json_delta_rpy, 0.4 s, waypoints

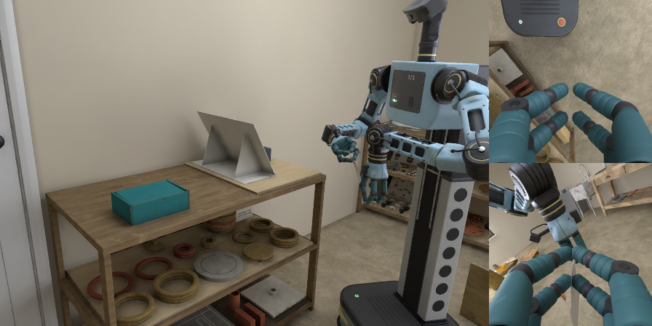R 307 -1 199, 3 99 -15, 88 -10 -47, 0, tips 19 -5 130, 19 8 131, -19 8 131, -19 -5 131. L 302 176 92, 0 0 -100, 0 100 0, 4, tips 19 10 131, 19 -10 131, -19 -10 131, -19 10 131. Base. Camera 962 1272 565, -18 -94 -28, -98 18 2

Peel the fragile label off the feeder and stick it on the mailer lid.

{"right": {"position": {"x": 0.3, "y": -1.4, "z": -0.1}, "thumb": {"thumb_x": 0.0, "thumb_y": 2.7, "thumb_z": -1.0}, "index": {"index_x": 0.0, "index_y": -2.0, "index_z": -2.0}, "middle": {"middle_x": 0.0, "middle_y": -4.7, "middle_z": -1.8}, "ring": {"ring_x": 0.0, "ring_y": 5.5, "ring_z": -2.2}}, "left": {"position": {"x": 0.3, "y": -1.2, "z": 0.2}, "rotation": {"roll": 0.1, "pitch": 0.0, "yaw": 0.0}, "index": {"index_x": 0.0, "index_y": -0.4, "index_z": 0.1}, "middle": {"middle_x": 0.0, "middle_y": 0.1, "middle_z": 0.0}, "ring": {"ring_x": 0.0, "ring_y": -0.2, "ring_z": -0.1}}, "base": {"forward": 4.8, "left": 4.0, "turn_left": -0.4}}
